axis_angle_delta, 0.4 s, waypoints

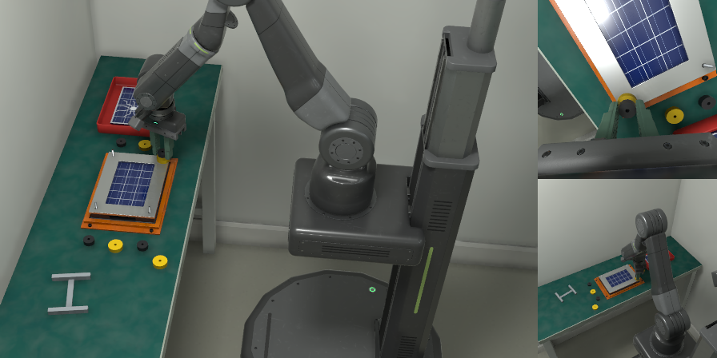R 490 -102 57, 0 0 -100, 92 -38 0, 24. Base. Camera 167 1401 1376, 3 -74 -68, -100 -8 4

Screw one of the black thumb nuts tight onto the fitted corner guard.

position: 0.0 0.0 0.0; rotation: 0.00 0.00 -1.00 55.5; gripper: 1.7
